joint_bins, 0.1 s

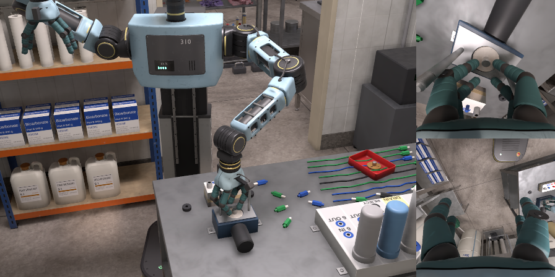R joints 167 58 -130 96 -51 116 123, 362 -331 490, 0 0 -100, 0 100 0, 112, tips 19 -66 131, 19 66 131, -19 66 131, -19 -66 131. L joints 86 33 -105 77 -89 72 -5, 544 181 69, 0 1 -100, 65 -76 0, 21, tips 18 19 131, 19 -18 131, -19 -18 131, -19 18 130. Torso joints 769. Base. Camera 1599 171 908, -86 -4 -50, -3 100 -2

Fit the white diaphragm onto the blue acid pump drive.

128 128 128 128 128 128 128 255 128 128 128 128 128 128 128 128 128 128 128 128 132 130 129 131 129 131 129 72 128 129 128 128 128 128 128 128 128 128 128 128 128 128 128 128
